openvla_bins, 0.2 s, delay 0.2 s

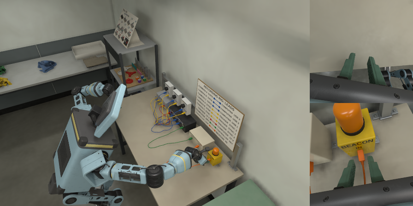R 361 400 1475, 62 39 68, 43 55 -71, 29. L -310 26 1850, 38 68 63, 18 61 -77, 29. Base. Camera 1310, -4 -78 -63

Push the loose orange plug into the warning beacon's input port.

124 126 124 128 128 128 67 128 128 128 128 128 128 67 128 128 128
